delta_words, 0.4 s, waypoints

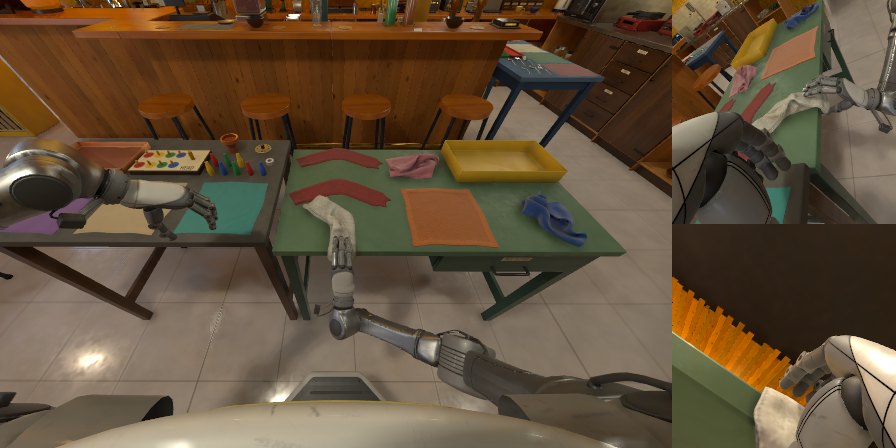R 8 624 411, 0 0 100, 0 -100 0, 88, tips 10 -1 134, 25 102 136, 6 104 135, -11 101 131. L -341 416 330, 0 100 0, -87 0 -50, 69, tips 12 -8 134, 25 -94 135, 7 -93 135, -11 -94 131. Base. Head 0 50. Camera 1415, 0 77 64, 100 0 0

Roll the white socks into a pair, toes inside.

R up 4 near 6 tipaway 0 close 13t501505500i500493500m500491500r500492500 L right 0 open 1t500500500i500500500m500500500r500500500 B500500500
